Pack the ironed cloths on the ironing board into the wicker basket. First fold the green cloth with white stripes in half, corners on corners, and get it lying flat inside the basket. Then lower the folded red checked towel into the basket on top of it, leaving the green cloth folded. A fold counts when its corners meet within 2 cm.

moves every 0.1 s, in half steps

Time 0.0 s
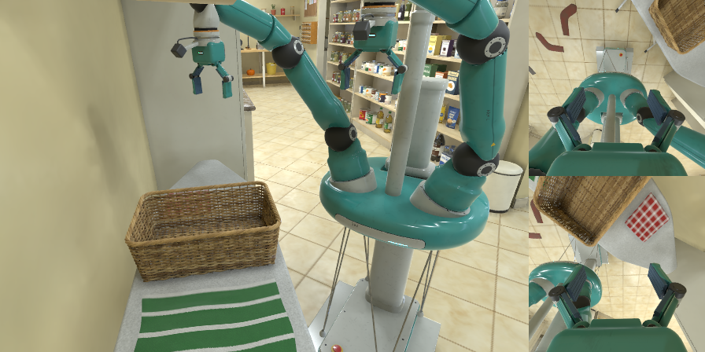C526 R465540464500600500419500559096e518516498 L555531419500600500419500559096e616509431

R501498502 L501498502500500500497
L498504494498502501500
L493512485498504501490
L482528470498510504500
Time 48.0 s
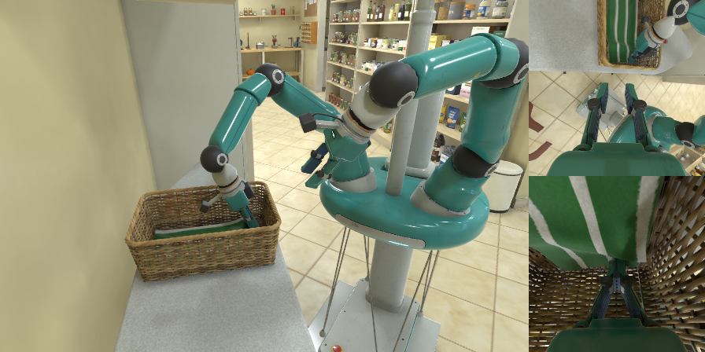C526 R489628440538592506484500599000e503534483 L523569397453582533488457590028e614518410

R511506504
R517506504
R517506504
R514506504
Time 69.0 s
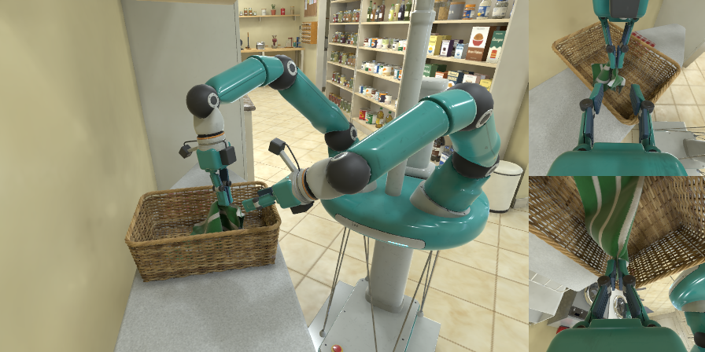C526 R474592416514598489549503587003e511528478 L494586402431550552560500580044e596537402

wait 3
L498500504
L491506508
L482512513
L476518515
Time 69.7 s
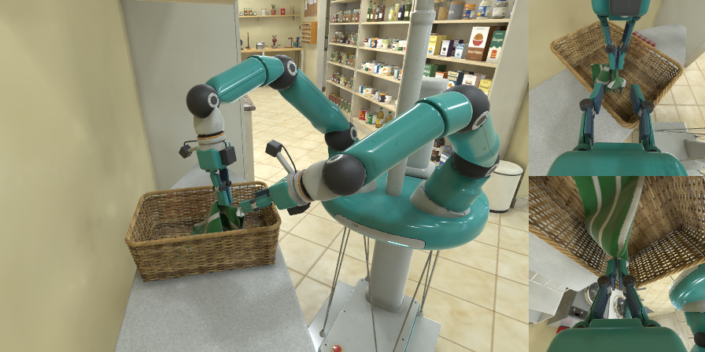C526 R474592416513598489549503587003e511528478 L491587403431550552560500580044e594538402

L474522519
L471522522500500500497
L473522521
L475518517498500501485
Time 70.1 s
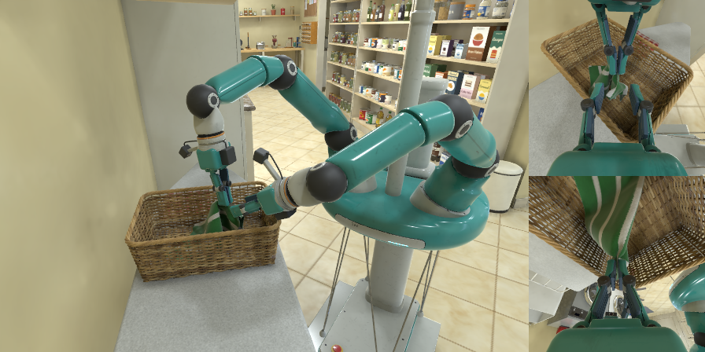C526 R474592416513598489549503587003e511528478 L485593408431550552560499580041e589543404

L482512513
L489506509
hold
hold
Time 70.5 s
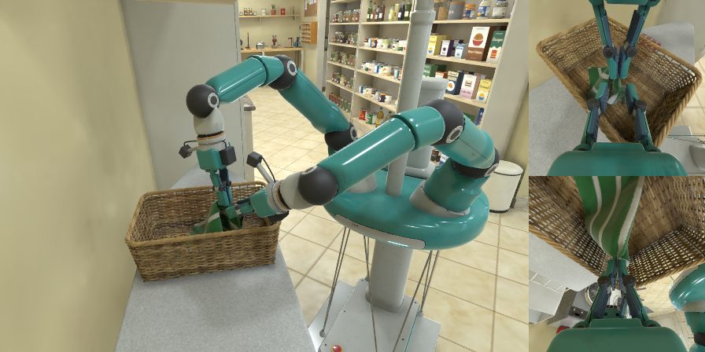C526 R474592416513598489549503587003e511528478 L482595409431550552560500580029e586545405

L501498502500500500483
hold
hold
hold
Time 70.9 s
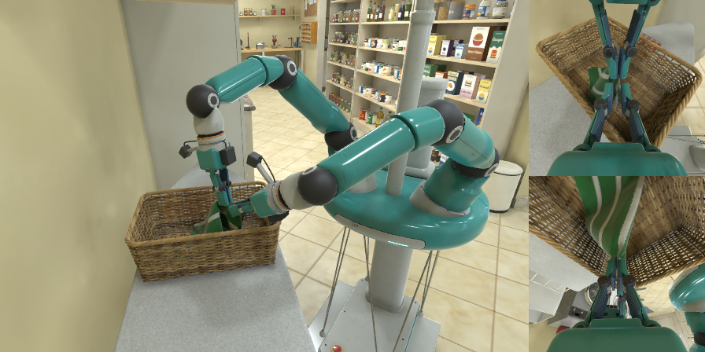C526 R474592416514598489549503587003e511528478 L482595409431550552560500580012e586545405

hold
hold
hold
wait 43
L501496502500500500494
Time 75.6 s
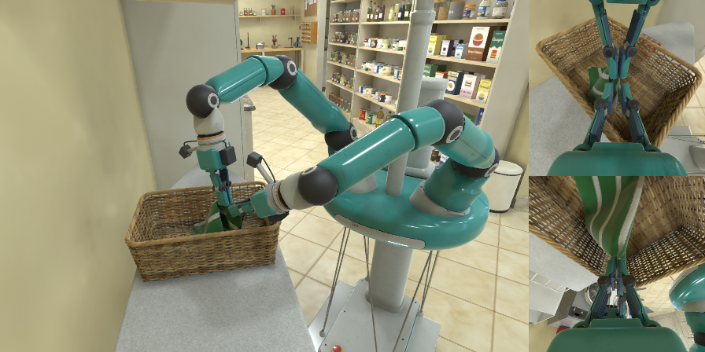C526 R474592416514598489549503587003e511528478 L482595409431550552560500580012e586545405

L501496502500500500494
L500498500500500500494
hold
hold
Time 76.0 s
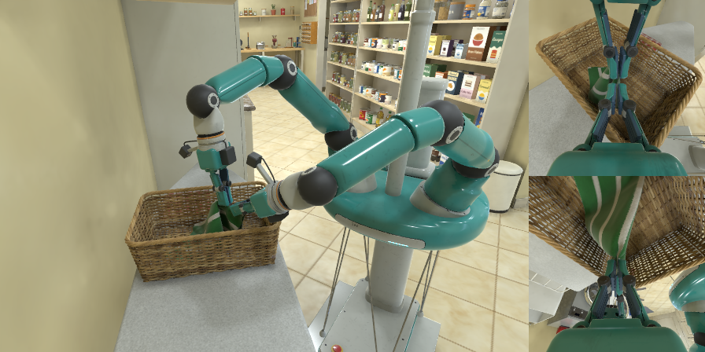C526 R474592416513598489549503587003e511528478 L482595409431550552560500580002e586545405

L503496500
hold
L501496502
L501498502500500500495
